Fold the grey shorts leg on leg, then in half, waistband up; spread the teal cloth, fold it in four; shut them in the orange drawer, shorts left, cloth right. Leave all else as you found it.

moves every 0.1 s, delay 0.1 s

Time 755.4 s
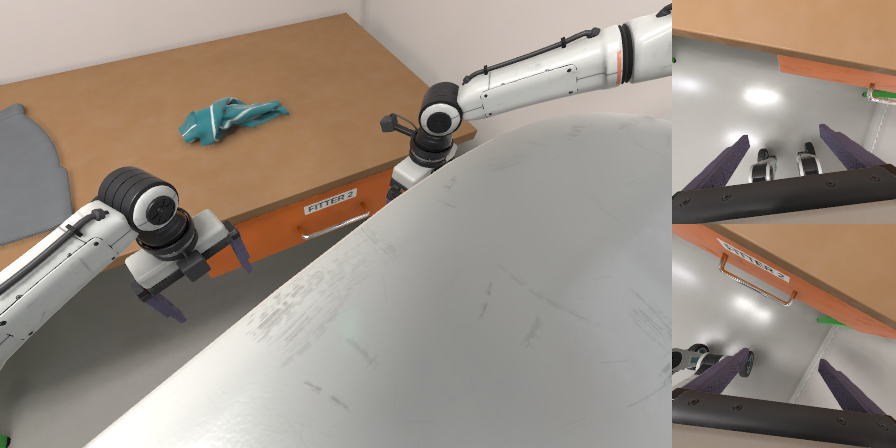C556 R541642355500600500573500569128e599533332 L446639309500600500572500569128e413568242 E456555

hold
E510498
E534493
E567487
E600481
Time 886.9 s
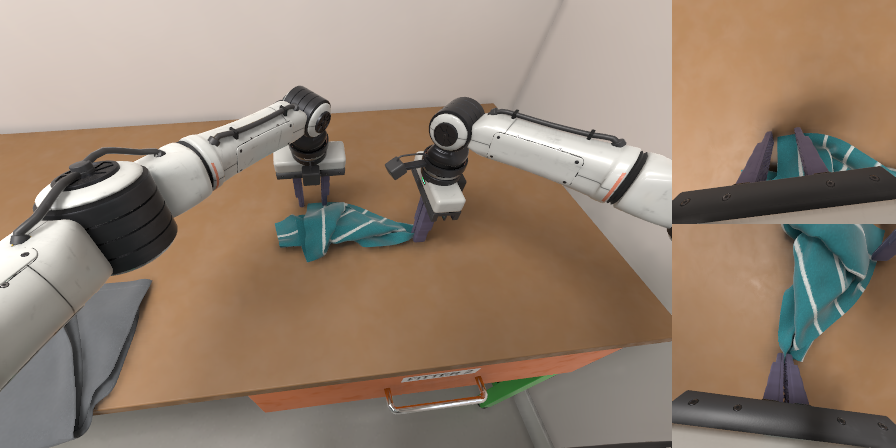C550 R544633353499600500490500599003e598558300 L488632378497597522599500511040e451555300 E495550

hold
L498506499500500501493
R501503500
hold
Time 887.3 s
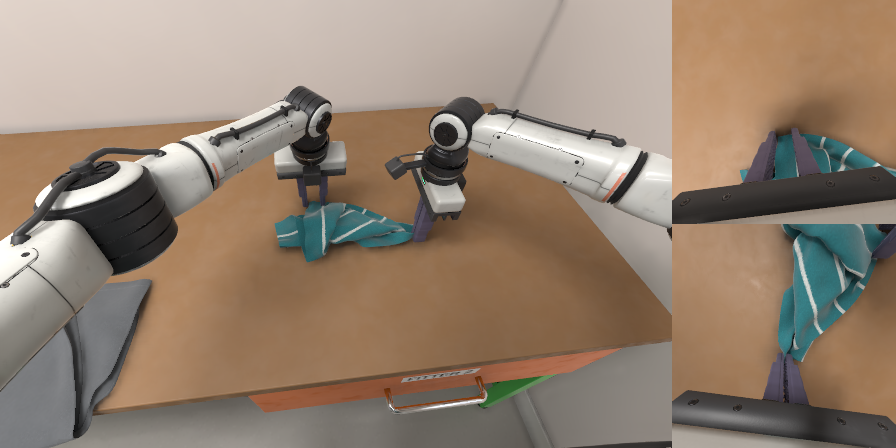C550 R543633353499600500489500599003e597558300 L488632378497597523599500511028e451555300 E495550

hold
L497507499499500501495
hold
hold
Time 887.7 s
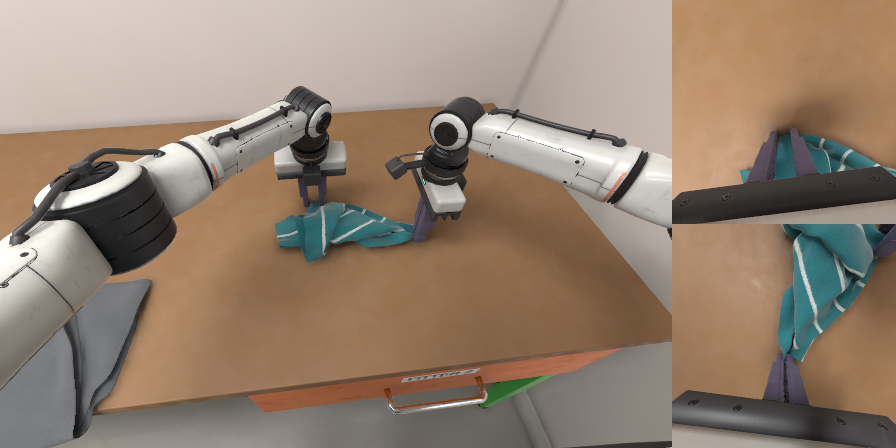C550 R543633353499600500489500599003e597558300 L488632378498597523599500511023e451555300 E495550

L497506499
L497506499500500501495
hold
hold
L497507500
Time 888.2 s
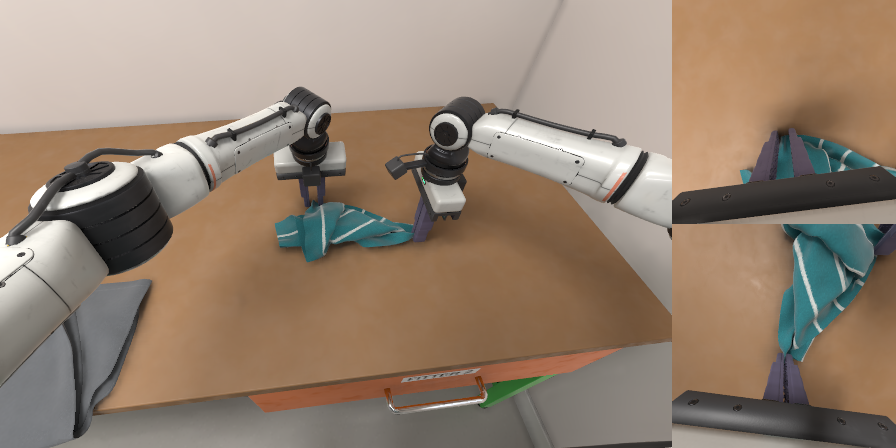C550 R544633353499600500489500599003e598558300 L488632378498597523599500510019e450555300 E495550

L497507500499500501494
hold
L497506499
hold
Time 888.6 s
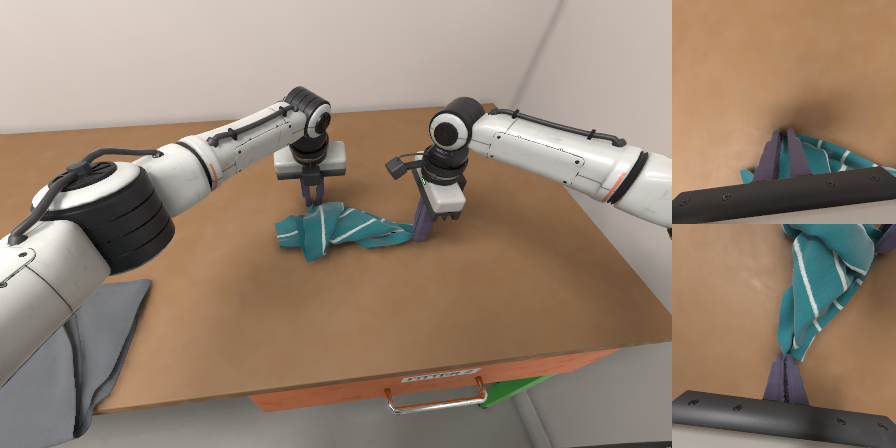C550 R543633353499600500489500599003e597558300 L488632378498597523599500510013e450555300 E495550

L497506500499499501496
hold
hold
hold
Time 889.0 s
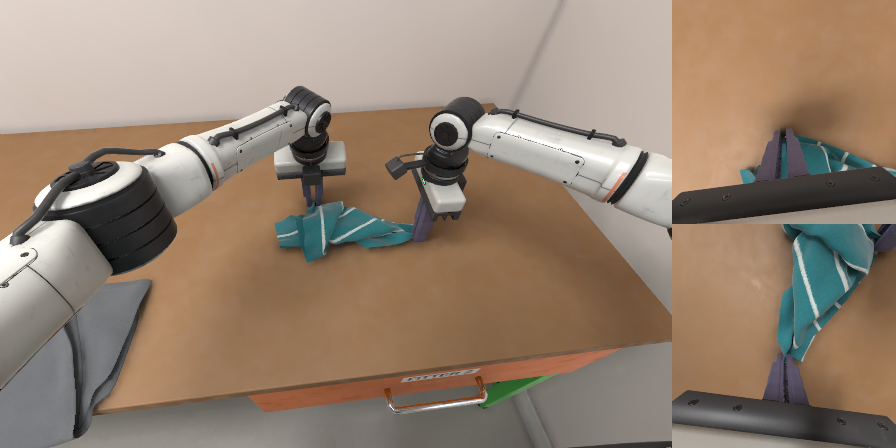C550 R543633353499600500489500599003e597558300 L488632378498597522599500511009e451555300 E495550

L497507500500500501497
hold
L498506499
hold
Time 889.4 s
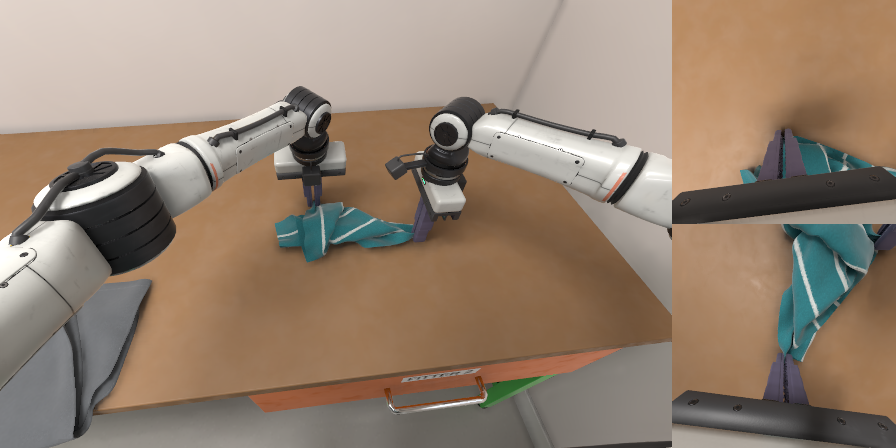C550 R544633353499600500489500599003e597558300 L488632378498597523599500511005e450555300 E495550

hold
L498507500
hold
hold
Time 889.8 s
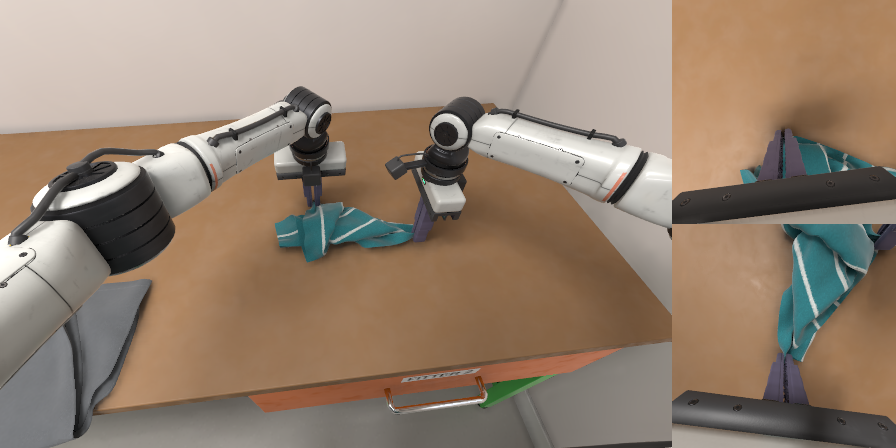C550 R543633353499600500489500599003e598558300 L488632378498597523599500511005e450555300 E495550

hold
L498506500
hold
hold
hold
hold
L498507500
hold
hold
L498506500
hold
hold
hold
L498507500
hold
hold
hold
L498506500
hold
hold
hold
L498507500
hold
hold
L498506500
hold
hold
hold
L498507500
hold
hold
L498506500
hold
hold
hold
L498507500
hold
hold
L498506500
hold
hold
hold
L498507500
hold
hold
L498506500
hold
hold
hold
L498507500
hold
hold
L498506500
R500502500 L498505500
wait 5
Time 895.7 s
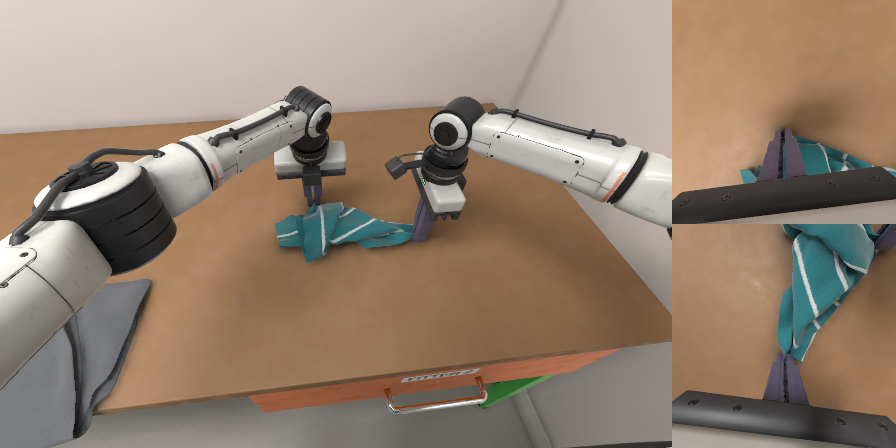C550 R543632353499600500489500599003e597558300 L488632378497597523599500511005e451555300 E495550

L500501501500500500500
hold
L500501500500500500495
L500501500
hold
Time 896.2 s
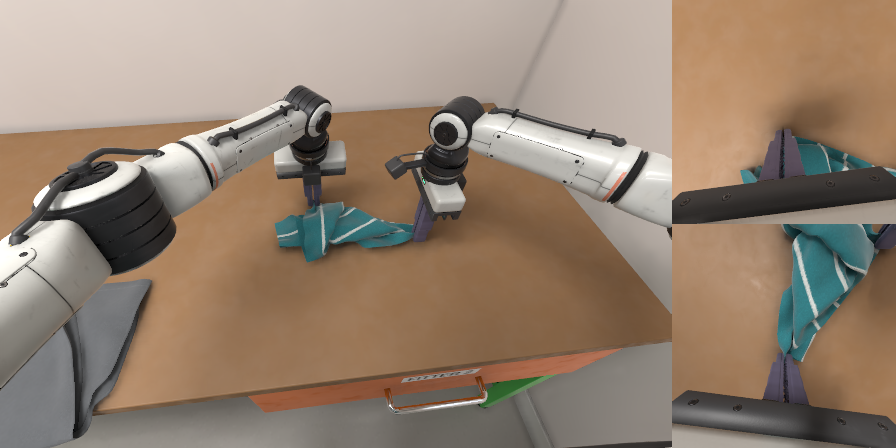C551 R543632353499600500489500599003e597558300 L488632378498597523599500511003e450555299 E495550

hold
hold
hold
L500500500
hold
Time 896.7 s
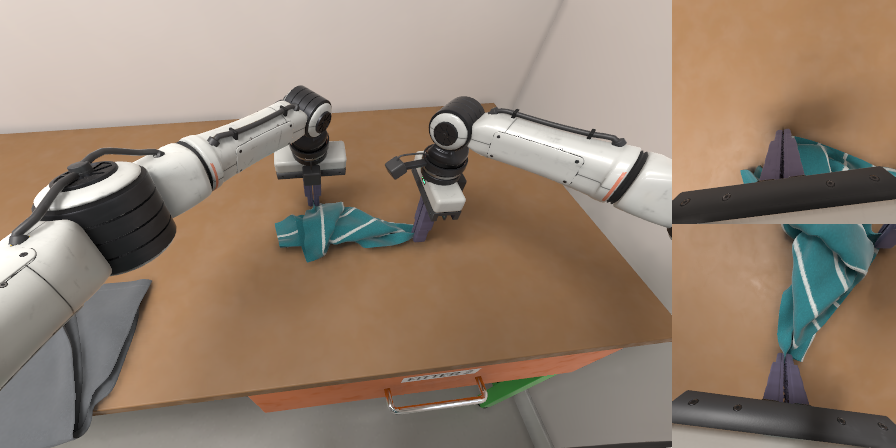C551 R543632353499600500489500599003e597558300 L488632378497597522599500511002e451555299 E495550

R501502500500500500506 L500501501500500500510
L500501501500500500507
hold
hold
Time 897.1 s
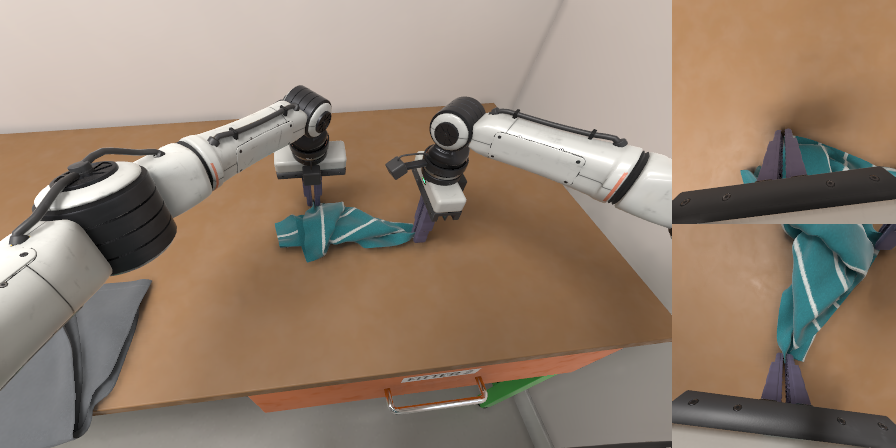C551 R544632353499600500489500599008e598558300 L488632378498597523599500511012e451555299 E495550

hold
hold
hold
hold
R500502500499500499495 L500501500500500500495
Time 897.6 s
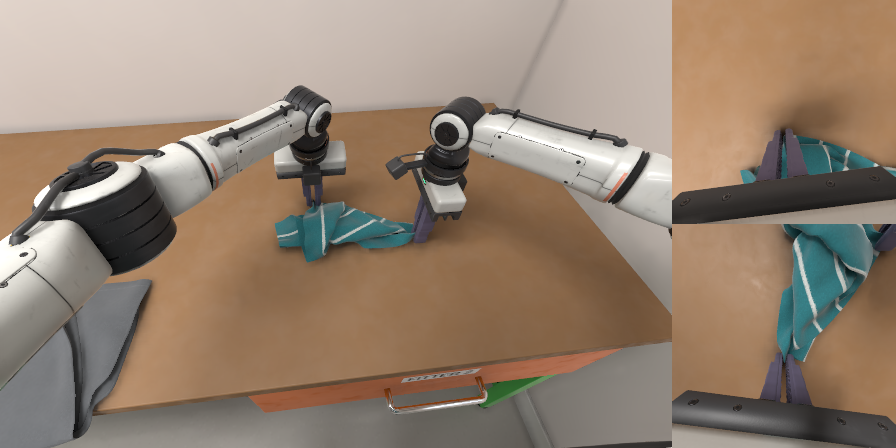C551 R544632353499600500489500599008e598558300 L488632378498597523599500511008e451555299 E495550

hold
hold
R500502500500500500500
hold
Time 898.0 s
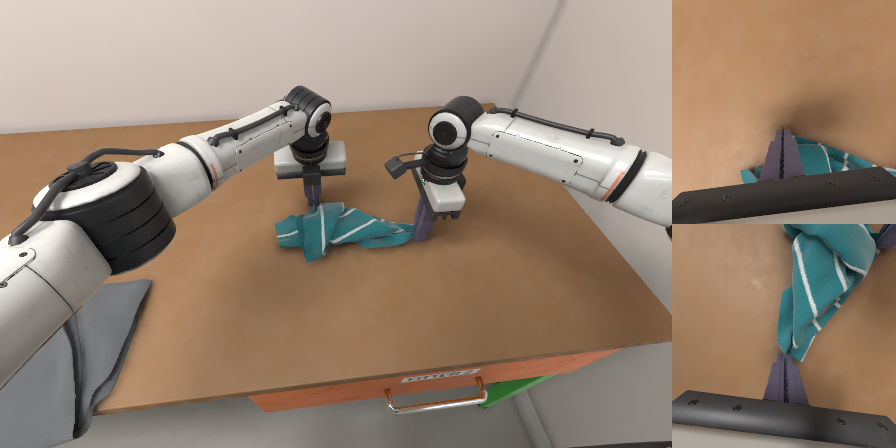C551 R544632353500600500489500599003e597558300 L488632378498597523599500511002e450555299 E495550

hold
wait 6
R500494500500497500500 L498495497499500501500
R499487500500493500500 L496490495
R498482500500491500500 L496485495498500500500
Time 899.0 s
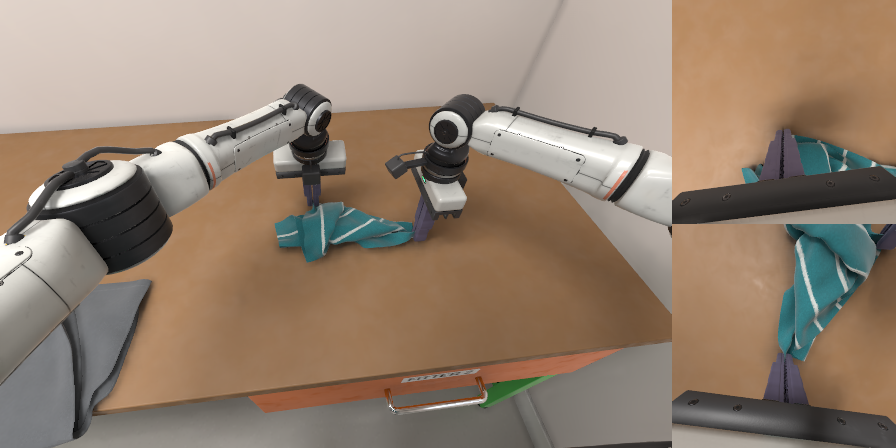C551 R544631352500600500486500599003e597557300 L488631377497598522599501511002e450555299 E495550

R498481500500490500500 L496483494
R498481500500490500500 L497482494498500500500
R498481500500490500500 L496482494
R498481500500490500500 L497481492498500500500
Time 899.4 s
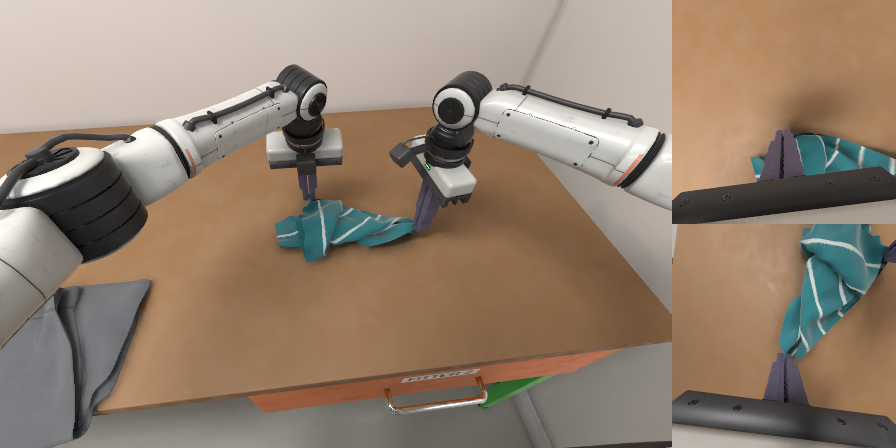C551 R543623352500600500472500596003e598554301 L486624374497598520599501511002e444552300 E495550

R498480499500489500500 L496480492498500499500
R497479499500488500500 L495479491498500499500
R497479498499488499500 L494479489498500500500
R497478498499488500500 L493479488498500500500
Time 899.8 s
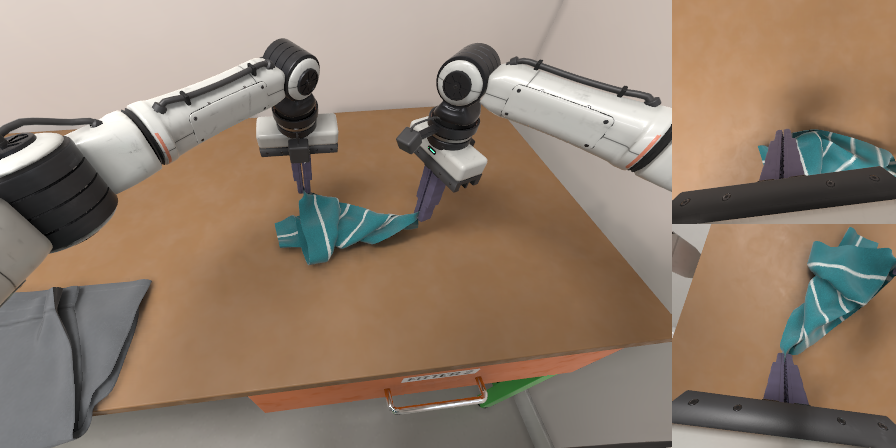C551 R542614352500600500456500590003e598550301 L484615370498598518599500511002e438549301 E495550

R497478498500487500500 L492478487497500500500e485488500
R496477498500487500500 L492477486497500500500
R495476497500486500500 L492476485497500500500
R496475497500486500500 L491476483497500500500
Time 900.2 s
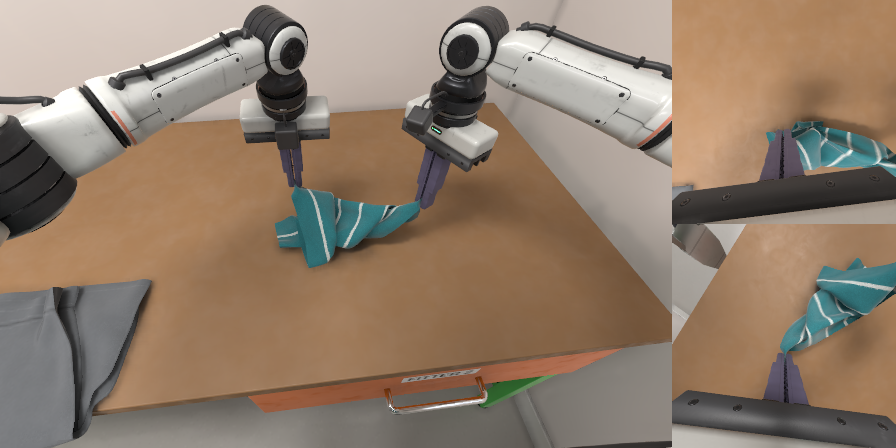C551 R540605351500600500441500581003e597546303 L481606366498599515599501511002e431545301 E495550

R496475497500485500500e499484502 L490475483497500500500
R495475497500485500500e498485502 L490474483
R495474496500485500500 L490475482497500500500
R495474496499485500500 L491474482497500500500
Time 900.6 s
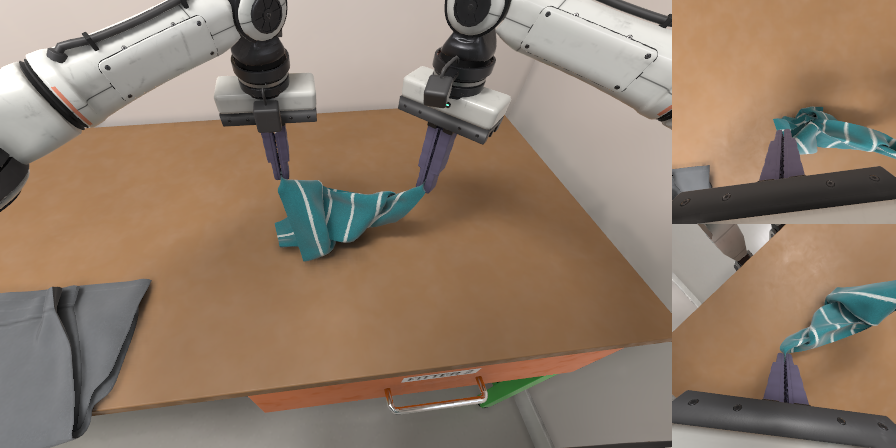C551 R538593350500600500423500564003e597540303 L477593357498599512599501511002e424541300 E495550

R495474496499485500500 L492474483497500500500
R495474496500485500500e497482501 L493474484497500500500
R495474495500486500500e498477500 L493474484497500500500e490476496
R495474495500487500500e498476499 L494474484498500500500e488468494
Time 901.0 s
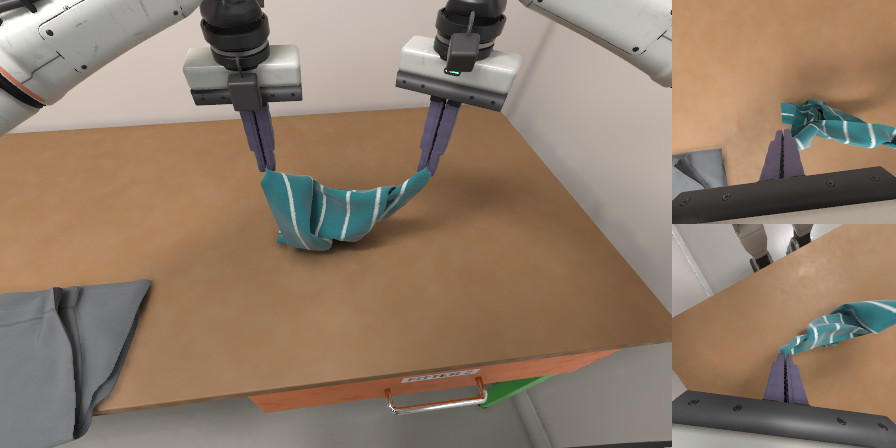C551 R536582348500600500410500544003e595535304 L473583350498600508599501510002e419537299 E495550

R495475494500487500500e498476498 L494475484498500500500e490473494
R495475494500488500500e498476497 L495476485497500499500e492478494
R495477493500488500500e498478497 L495477486e494478494
R496477493499489500500e498478496 L495477487498500500500e495477493
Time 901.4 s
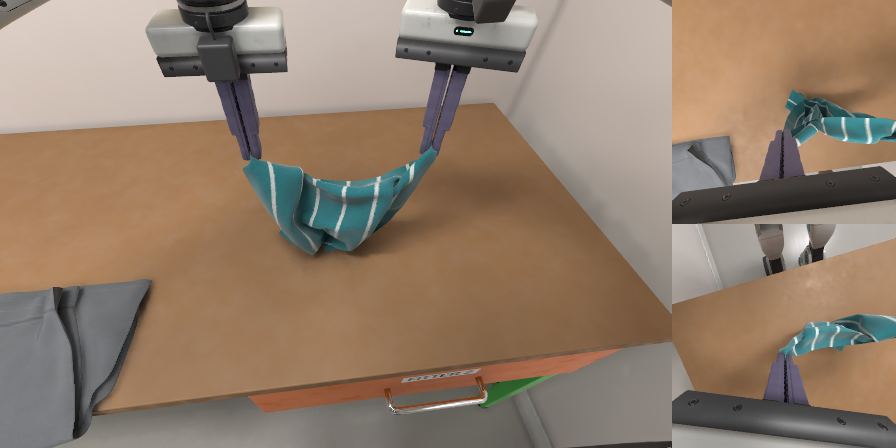C551 R534570345501600500404500527003e594523304 L471571343499600505599500511002e414524296 E495550

R496478493499489501500e498479495 L496478487498500500500e496477493
R496480493500490501500e498484496 L496480488498500500500e496478492
R496481493500490500500e498485496 L497481489498500500500e497480492
R497481493500491500500e497483496 L497481489e498484493
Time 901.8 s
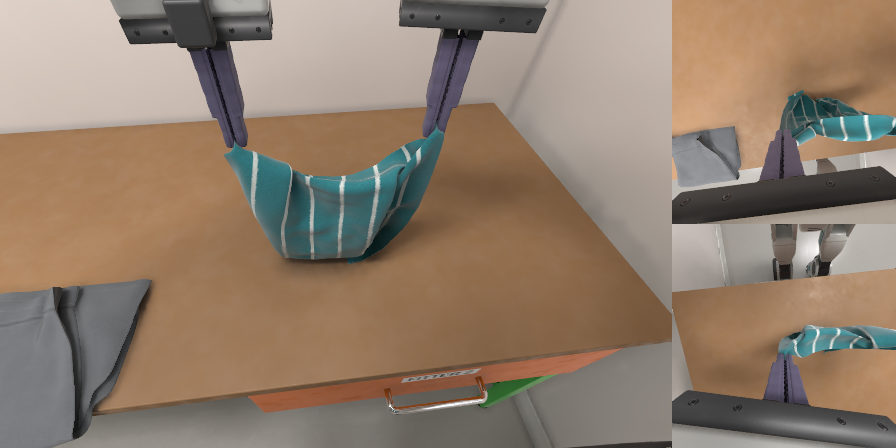C551 R533562342500600500401500513003e593515302 L469563338499600503599501510002e412514293 E495550

R497482494500491500500e497485496 L497482489498500500500e498484493
R497483494500492500500e497486495 L497484490e498483492
R497484494500492500500e497484494 L498484491499500500500e499485493
R497485494500492500500e497486495 L498484491499500500500e499486493
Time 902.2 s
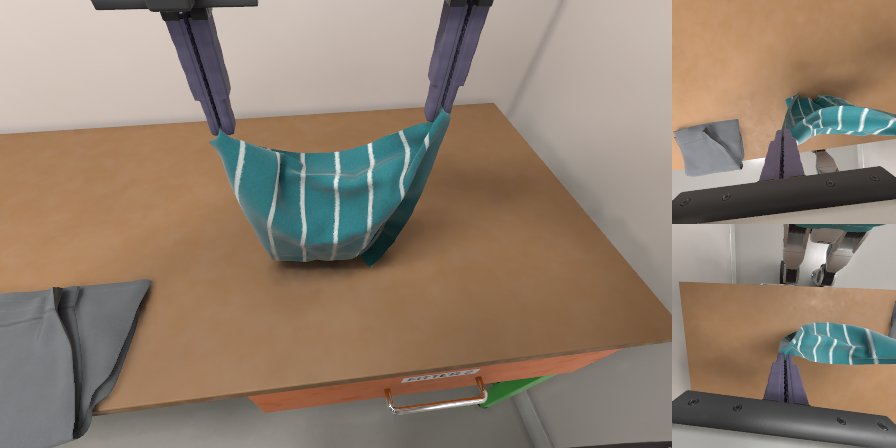C551 R531554340500600500400500499003e592508300 L468555334499600501599501510002e411507289 E495550

R497486495500493500500e497488496 L498485491499500500500e499485492
R499491497500496500500e498492497 L499491495e500490494
L500498498499500500500
R500500500
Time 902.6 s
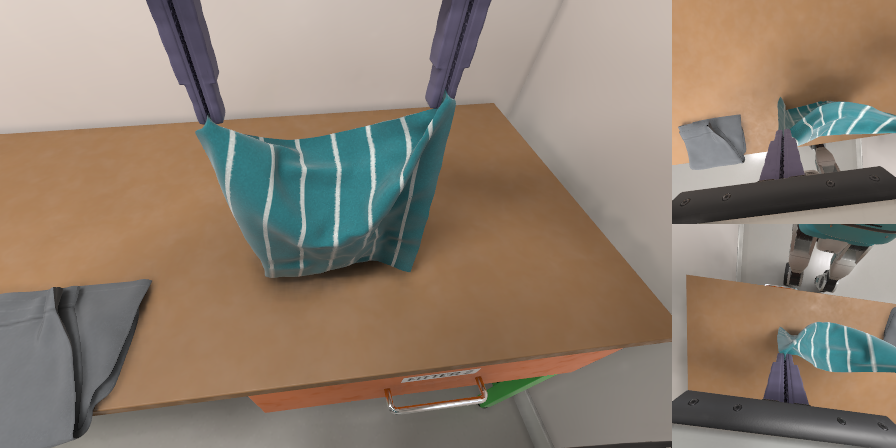C551 R530548337500600500401500490003e591503298 L467549330499600500599501510002e410502286 E495550

hold
hold
E500499
E502489
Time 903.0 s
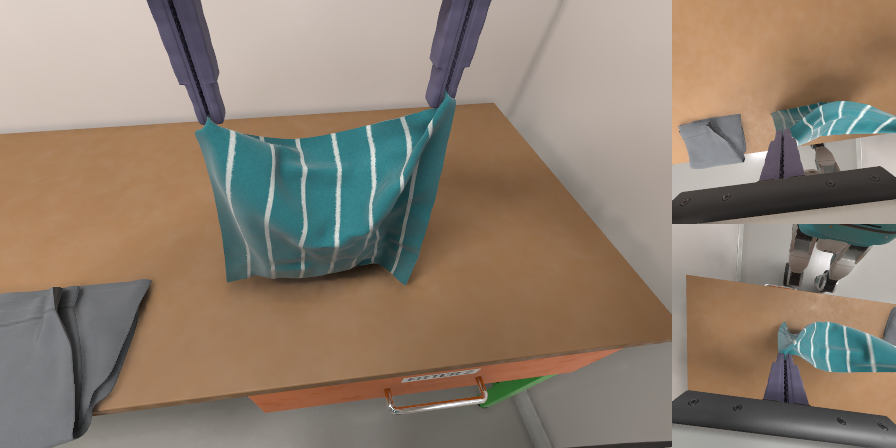C551 R530549337500600500401500490003e591503298 L467550330499600499599501510002e410502286 E495550

E505473
E507461
E506466
hold
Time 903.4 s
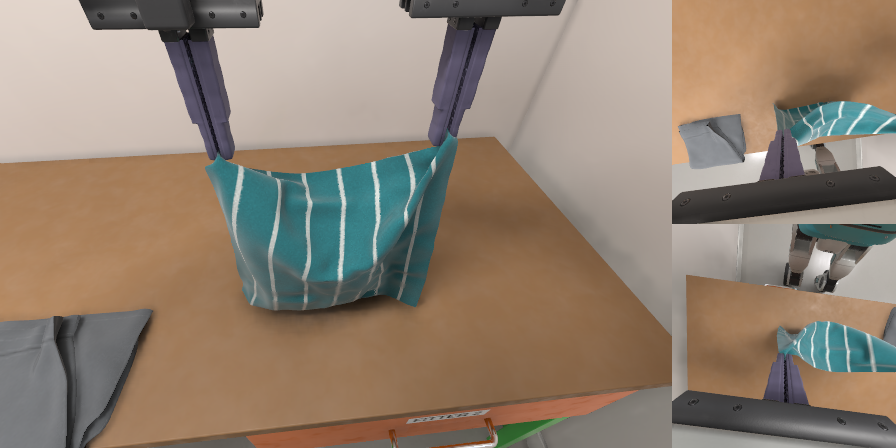C544 R532550336500600500400500492003e592505295 L469551330499600499600501508002e412503287 E497544

hold
hold
hold
hold
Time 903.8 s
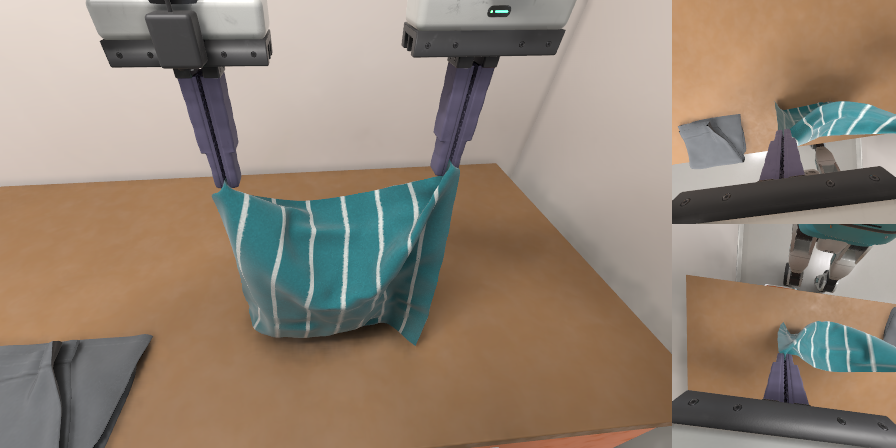C541 R533551335500600500400500493003e592506294 L470552330499600499600501508002e412504287 E497541

hold
hold
hold
hold
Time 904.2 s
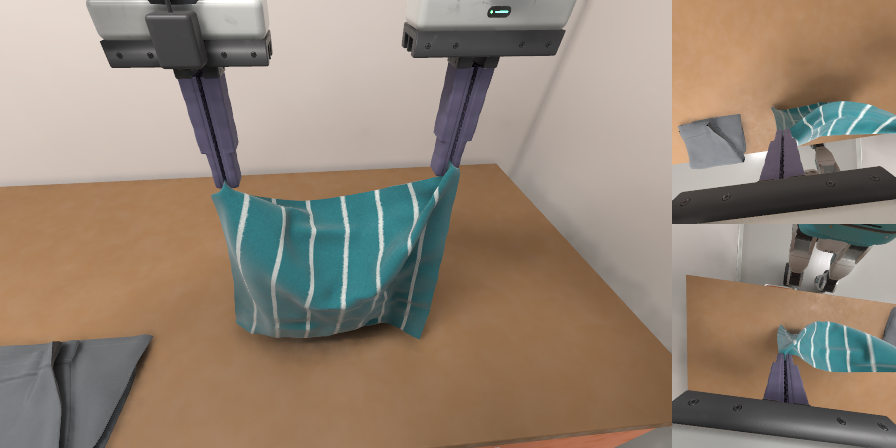C541 R533551335500600500400500493003e592506294 L470552330499600499600501508002e412504287 E497541

hold
hold
hold
hold
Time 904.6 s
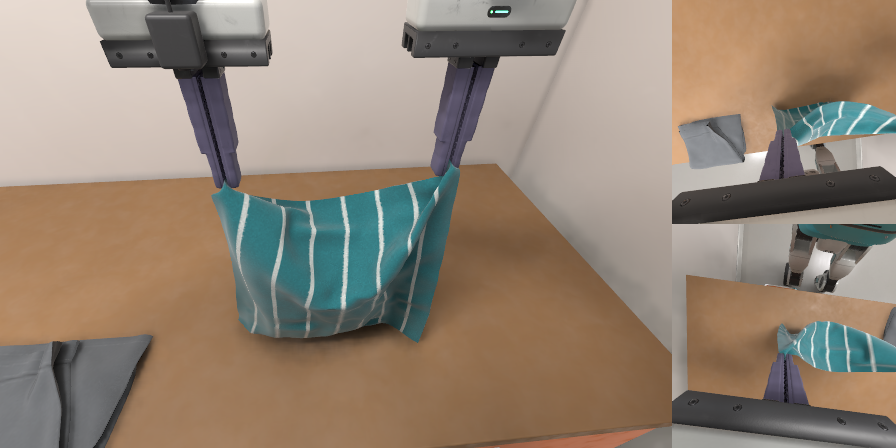C541 R533551335500600500400500493003e592506294 L470552330499600499600501508002e412504287 E497541

hold
hold
hold
hold
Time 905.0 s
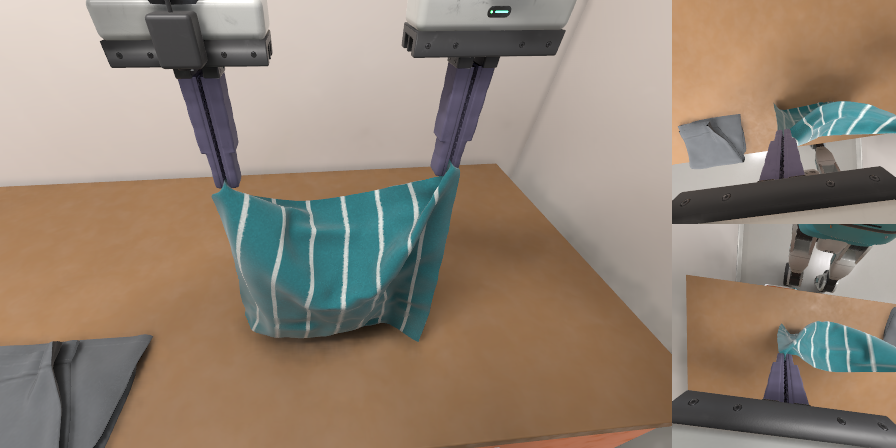C541 R533551335500600500400500493003e592506294 L470552330499600499600501508002e412504287 E497541

hold
hold
hold
hold
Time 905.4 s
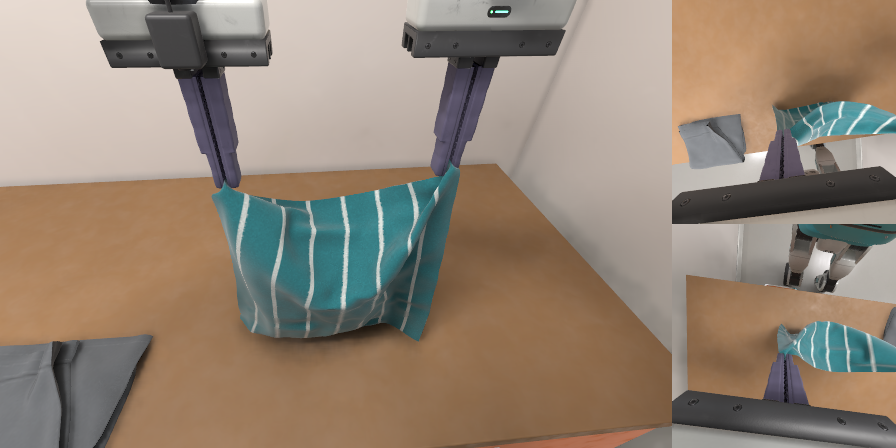C541 R533551335500600500400500493003e592506294 L470552330499600499600501508002e412504287 E497541

hold
R500497496 L496495496
R500493492499499500500 L491491491499500499500
R501490489498499500500e501491495 L489490488e489492490
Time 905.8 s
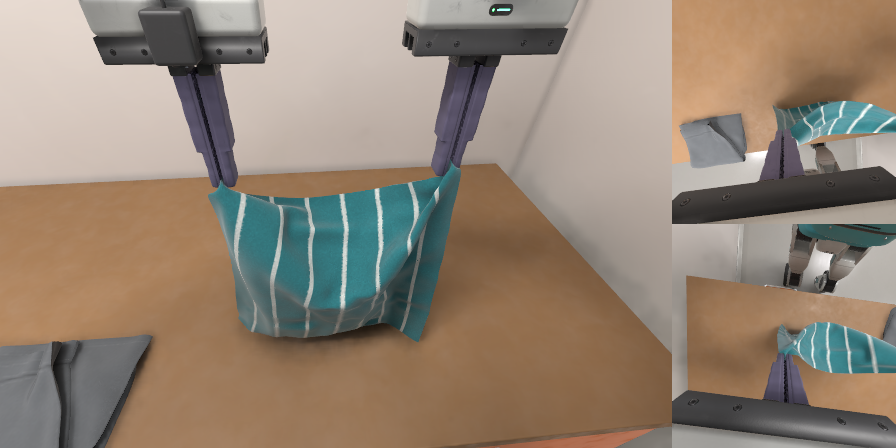C541 R533551334500600500400500493003e593505293 L469552329499600499600501508002e411504287 E497541

R501490488e501487492 L489490487498500500500e491487487
R501491487498500500500e502489492 L490489486498500500500e492490488
R501492485498500500500 L491490485e490495490
R501493483497500500500 L491492483498500500500
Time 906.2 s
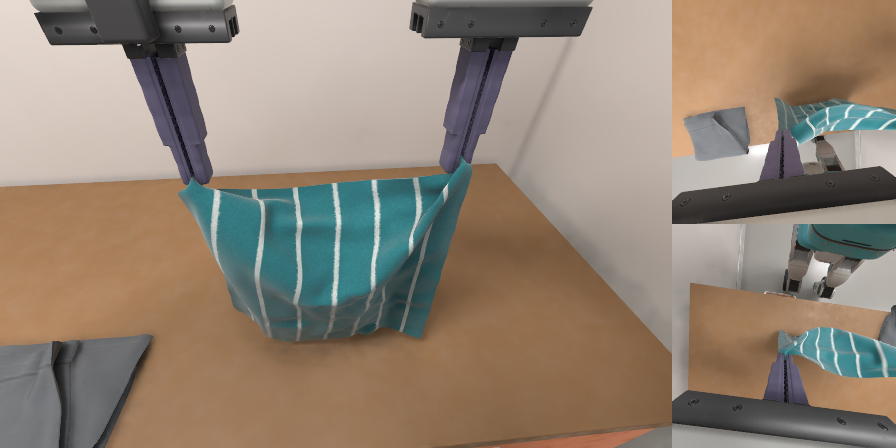C541 R534546328500600497400500492003e593501291 L464546323500600497600500508002e407500282 E497541

R501495481497500499500e504493493 L491494481497500500500
R502497480497500499500e505489490 L493497480497500499500
R502499478497500500500e507492491 L494499478497500499500
R502500476496500500500e509498493 L495500476496500500500
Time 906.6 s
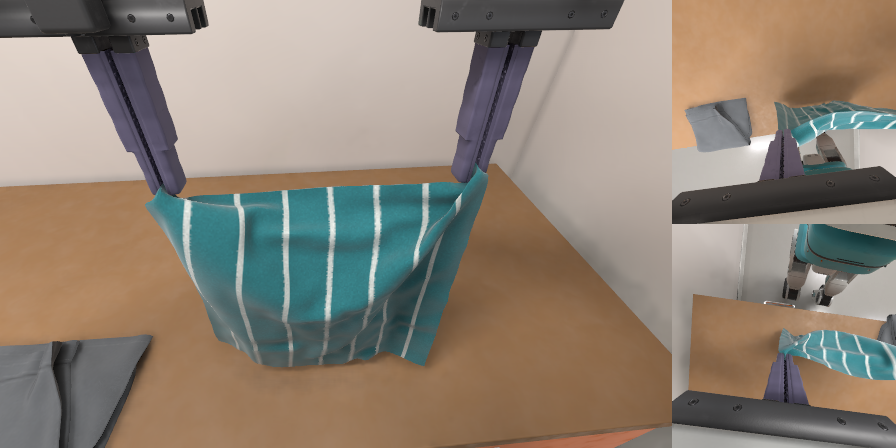C541 R534545320501600494400500492003e595498287 L461545314501600494600499508002e402500278 E497541

R503500475496500500500e508500494 L497500475496500500500
R503500474496499500500e508500494 L498500474496500500500
R502500473496499500500e508500494 L499500473496500500500
R503500474496500500500e508500494 L500500474496500500500
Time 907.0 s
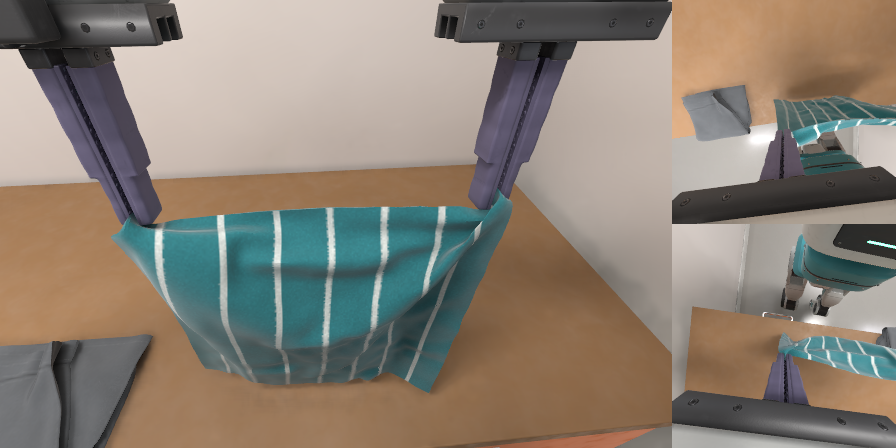C541 R535545309501599488400500491003e599497284 L460544303501599489600500508002e397500275 E497541

R503500475496500500500e508500494 L501501475496500500500
R503501476496500499500 L503501476496500500500
R503501477497500499500 L503501476496500499500
R503501479497500500500 L504501478497500499500
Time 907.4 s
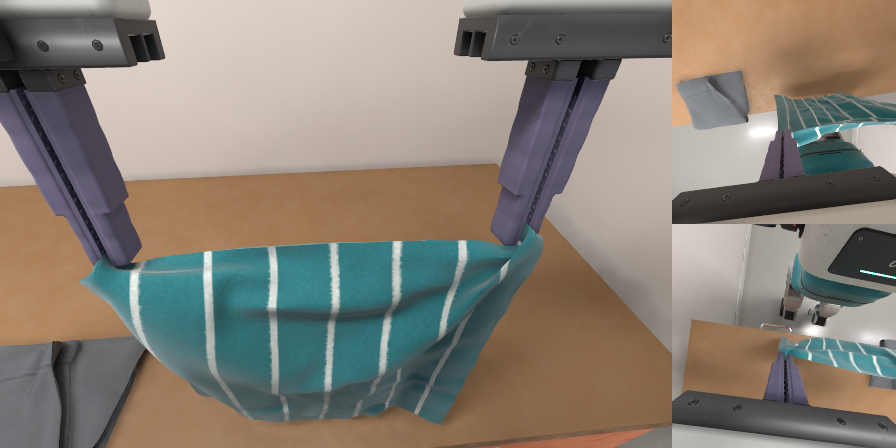C541 R537545298502599483400500492003e603497282 L460545292501599484600500508002e395500272 E497541

R503501480497500500500 L504501480497500500500
R503502481497500500500 L505502481497500500500
R502502483497500500500e505498494 L505502483
R501501489e503497495 L503501489
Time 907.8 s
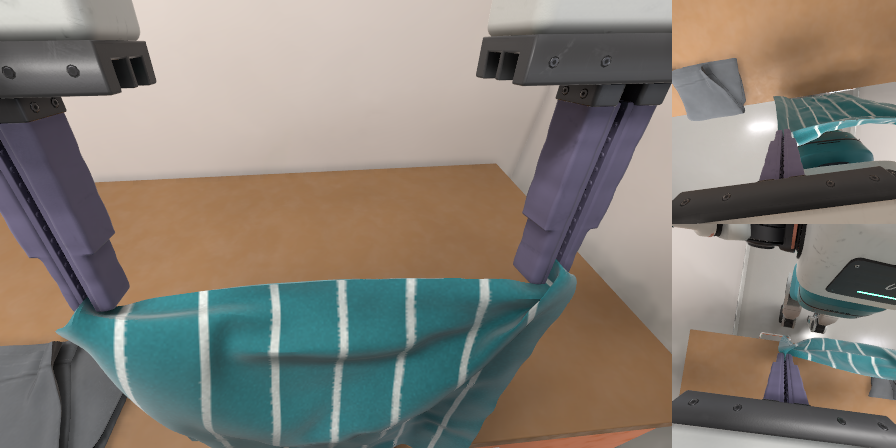C541 R538546290502598480400500492003e606498280 L462545285502598481600500508002e393499271 E497541

Re501499499 L501500496499500500500
hold
R500500501 L500500501
hold
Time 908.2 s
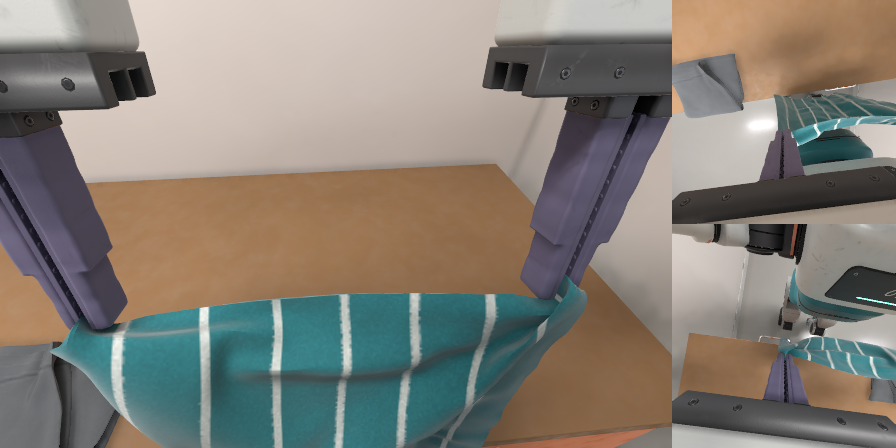C541 R538546288502598479400500492003e607498278 L463546282502598479600500508002e393499271 E497541

hold
hold
hold
hold
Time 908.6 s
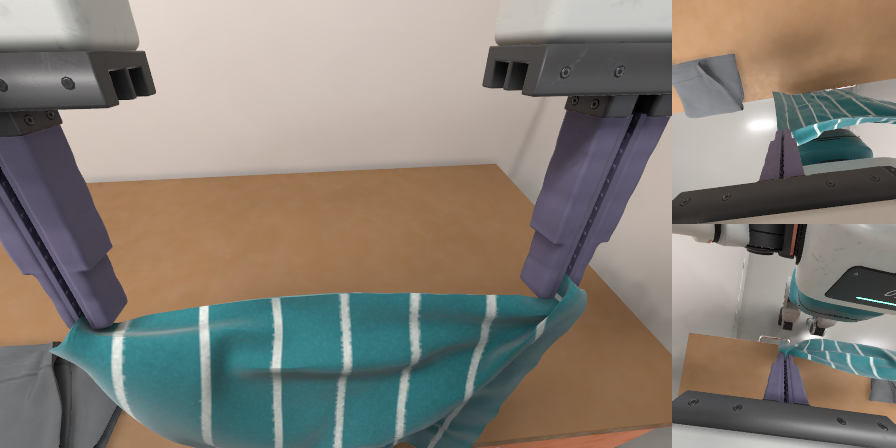C541 R538546288502598479400500492003e607498279 L463546282502598479600500508002e393499271 E497541

hold
hold
hold
hold
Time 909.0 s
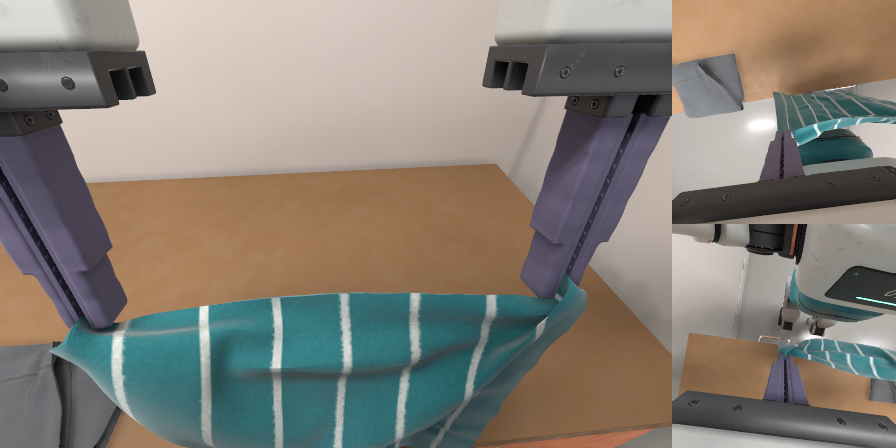C541 R538546288502598479400500492003e607498279 L463546282502598479600500508002e393499271 E497541

hold
R500504507 L499504507
R500508513501500500500 L499508513
R499511516 L498511516
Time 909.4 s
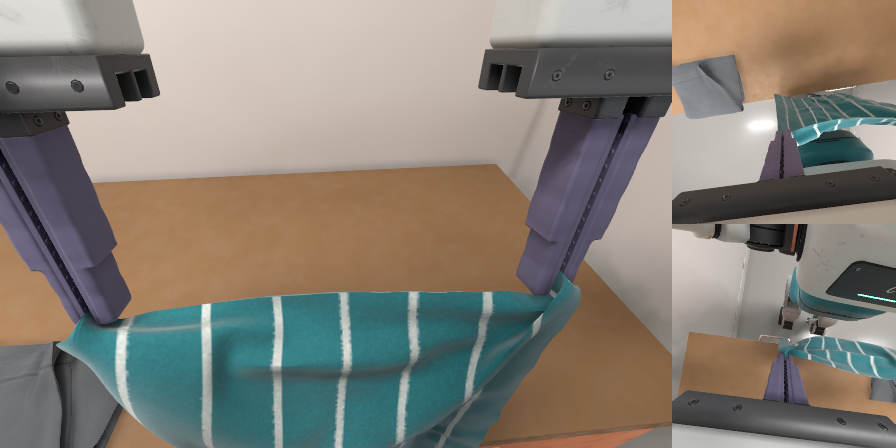C541 R538547290502598479400500492003e606498279 L463547284502598479600500508002e393500271 E497541

R499511517 L498511516
R499511516 L498511516
R500511516 L498512516
R500512517 L498513517e501504504
